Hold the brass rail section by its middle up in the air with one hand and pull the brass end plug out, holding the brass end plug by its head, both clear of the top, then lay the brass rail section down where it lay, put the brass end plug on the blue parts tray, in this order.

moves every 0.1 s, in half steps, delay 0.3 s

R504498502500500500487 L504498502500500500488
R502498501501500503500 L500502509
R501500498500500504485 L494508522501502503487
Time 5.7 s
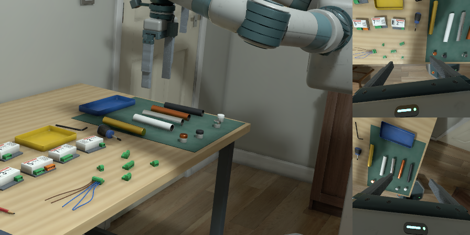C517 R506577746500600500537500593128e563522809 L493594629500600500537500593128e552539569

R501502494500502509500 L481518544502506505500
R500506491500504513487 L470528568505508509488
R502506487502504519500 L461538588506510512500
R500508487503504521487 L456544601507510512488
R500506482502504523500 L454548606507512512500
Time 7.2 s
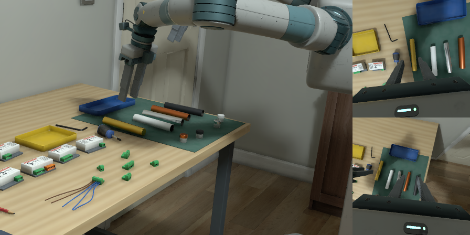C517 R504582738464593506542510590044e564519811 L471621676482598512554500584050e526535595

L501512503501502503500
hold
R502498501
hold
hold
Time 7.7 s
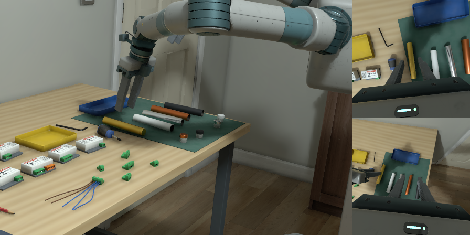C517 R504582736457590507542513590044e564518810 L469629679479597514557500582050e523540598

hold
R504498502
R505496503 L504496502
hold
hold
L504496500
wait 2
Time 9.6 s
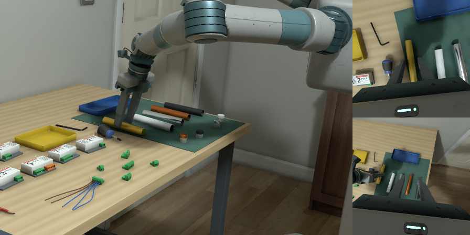C517 R504582736457590507542513590044e564518810 L469642679479597515557500582045e521545600

L502498501499500502460
L502498501499500502460
L504498502500500500490
L504498502502500501490
L504498502502500501490
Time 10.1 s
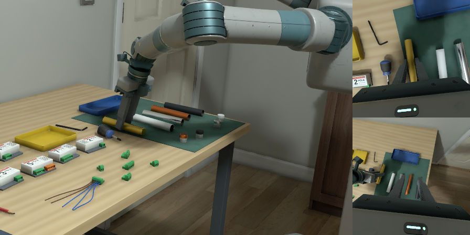C517 R504582736457590507542513590044e564518810 L468644679479597515557500582027e521546601

hold
hold
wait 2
R502500496500500504500 L502484501
R500504491502500510500 L502468501500498500500
R497508483502502519500 L501444507499496497500
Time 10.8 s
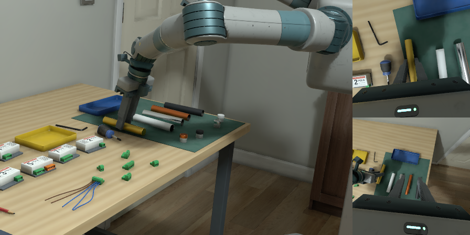C517 R504582736457590507542513590044e564518810 L469644679479597515557500582024e521546601

R495512478504504524500 L504428515498492490500
R493516477504506529500 L504422529495486482500e480460542
R492516474503506530500 L505426545494480475500e469460565
R491518473502506532500 L504434562494476471500e461462588
R491516473502506532500 L505444573493474468500
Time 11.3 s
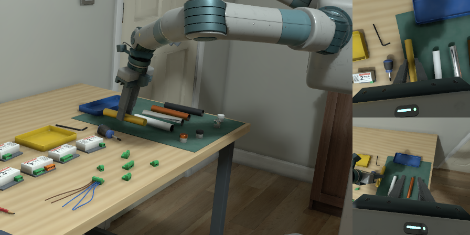C517 R503584733447584510542516589044e563518808 L469635681482597514554498584024e521543601

R491516473503506530500 L506454580494472466500
R491516473503506530500 L506460585494472466500
R488516474505506531500 L505464587494472466500
R487516476504504533500 L506466589493474468500
R485516480504506533500 L505466591493474468500e471510630
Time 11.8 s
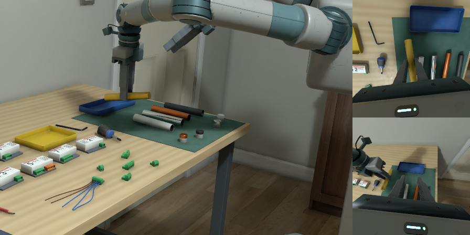C517 R500588727430570514542524588044e560521800 L469623695503600508536492593024e514536618

R484518482502506532500 L506466589493474468500e478514629
R480516486503506530500 L504466584494476471500e485516626
R477514492503504530500 L504470575496480476500e491518611
R479510497504504524500 L505478560498488486500
R487508500502502519500 L504482544499494493500
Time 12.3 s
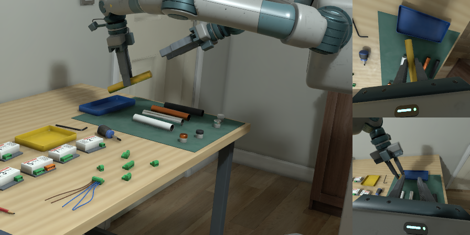C517 R496592722416551520539531587044e555526789 L469616714527596506514490598024e507536644

R493502501501502512500
hold
hold
L502498501
hold
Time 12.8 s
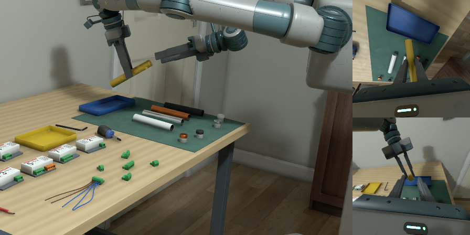C517 R492595721410537522536535586044e553531782 L470612724536593507506491599024e506538660

R501498503500500500497
R494504504
R483512503
R473518505
R469522505501500498497
R473518505
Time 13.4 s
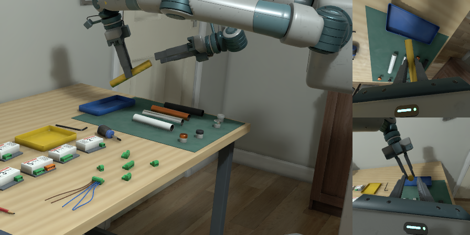C517 R492595721410537523536535586041e552532782 L469613724536593507506491599024e506538660

R481512502
R490504502
hold
hold
R504498502500500500462
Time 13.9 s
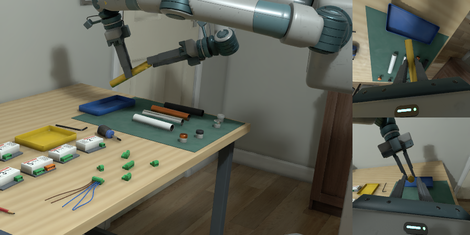C517 R485599722410537523537535586038e552535781 L469613724536593507506491599024e506538660

hold
hold
hold
hold
hold
